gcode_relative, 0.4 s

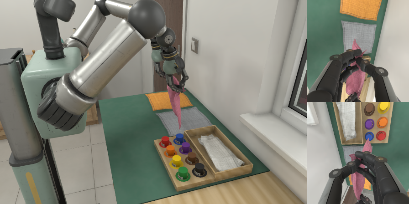R 534 4 294, 28 0 -96, -96 0 -28, 0, tips 0 -2 143, 23 2 144, 0 14 149, -23 0 144. L 533 181 294, 29 0 -96, 96 -1 29, 0, tips 0 4 142, 23 0 143, 0 -13 148, -23 -2 144. Base. Camera 174 -890 721, 23 86 -46, 96 -27 -2

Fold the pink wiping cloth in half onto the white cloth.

T1 G91 G1 X20.5 Y-68.0 Z2.9 A0.1 B-1.6 C0.1 S0.0
T1 M100 (index) 0.0 -1.3 0.0
T1 M100 (middle) 0.0 -1.3 0.0
T1 M100 (ring) 0.0 -1.2 -0.5
T2 G91 G1 X20.5 Y-66.8 Z2.2 A0.1 B-1.7 C0.1 S0.0
